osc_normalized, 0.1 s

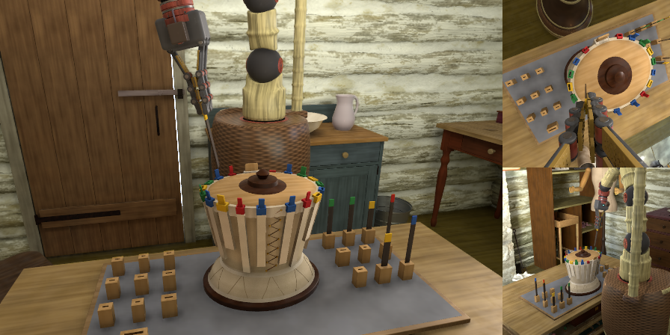R 446 -391 446, 9 19 -98, 56 80 20, 2. Base. Camera 1140 -643 551, -84 44 -32, 47 88 0

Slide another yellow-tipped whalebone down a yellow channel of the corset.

[-0.007, -0.022, -0.048, 0.013, -0.003, 0.018, 1.00, 0.000, 0.000, 0.000]
